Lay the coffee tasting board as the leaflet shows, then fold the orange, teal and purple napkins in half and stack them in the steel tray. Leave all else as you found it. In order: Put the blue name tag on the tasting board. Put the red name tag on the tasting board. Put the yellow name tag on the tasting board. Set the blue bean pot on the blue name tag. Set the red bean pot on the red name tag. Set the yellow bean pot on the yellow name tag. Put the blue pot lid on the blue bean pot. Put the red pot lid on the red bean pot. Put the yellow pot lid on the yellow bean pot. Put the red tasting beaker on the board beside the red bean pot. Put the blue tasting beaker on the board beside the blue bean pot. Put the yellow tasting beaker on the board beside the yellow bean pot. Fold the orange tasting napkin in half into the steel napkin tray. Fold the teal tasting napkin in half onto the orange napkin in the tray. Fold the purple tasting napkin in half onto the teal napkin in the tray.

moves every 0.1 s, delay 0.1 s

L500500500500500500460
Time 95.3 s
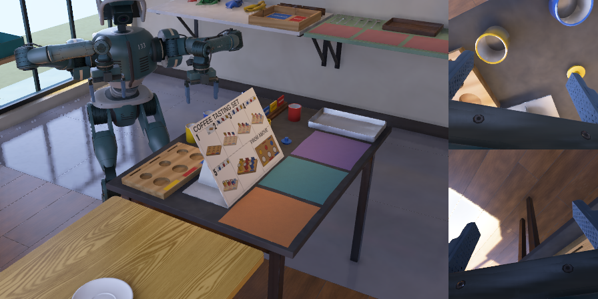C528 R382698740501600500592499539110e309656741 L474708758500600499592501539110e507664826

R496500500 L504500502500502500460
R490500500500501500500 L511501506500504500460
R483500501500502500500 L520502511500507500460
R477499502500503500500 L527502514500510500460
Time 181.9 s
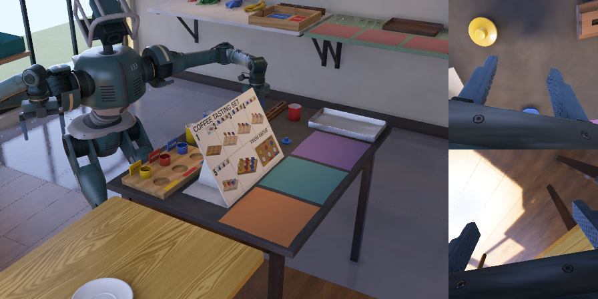C528 R344698656500600500593500537110e281677674 L534727765499600500584501555059e499682831

L541505470e518501456
L537505463e517501450
L534505460
L530505461
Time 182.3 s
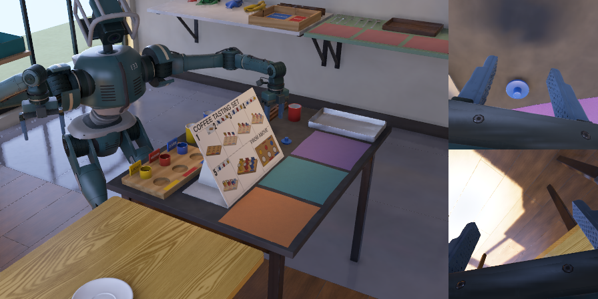C528 R344698656500600500593500537110e281677674 L552729754499600500584501555059e506683813

L522511470
L514517481
L507518490
L502514495
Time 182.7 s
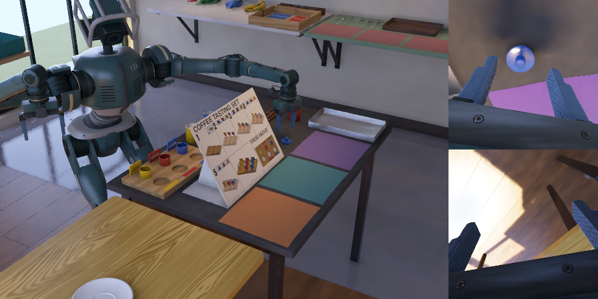C528 R344698656500600500593500537110e281677674 L562734742499600500584500555059e509684796

L500508498
hold
hold
hold
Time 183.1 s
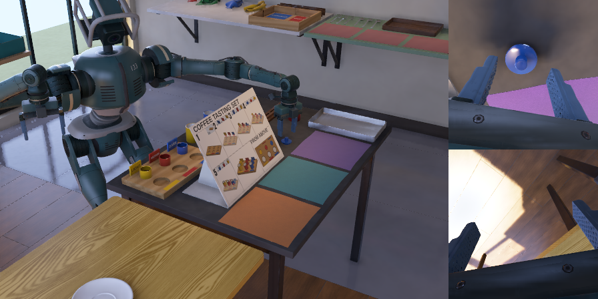C528 R344698656500600500593500537110e281677674 L562738741500600500584500555059e509686794

hold
L500502499500500500495
L500506498
L500510498
L501511498500500500495
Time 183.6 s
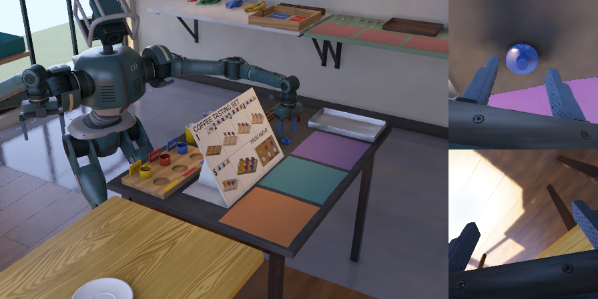C528 R344698656500600500593500537110e281677674 L562738741500600500584500555055e509686794

L501511498
L500510499500500500495
L500508500
L500506500500500500495
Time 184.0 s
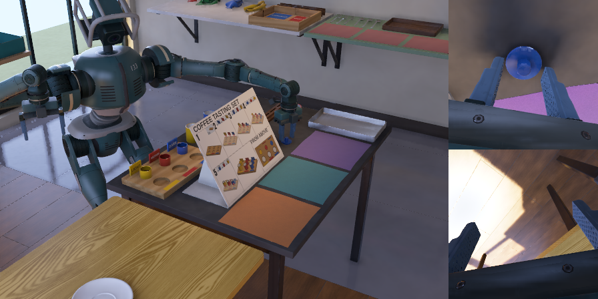C528 R344698656500600500593500537110e281677674 L562744740500600500584500555044e509688793

hold
L500501500500500500495
hold
hold
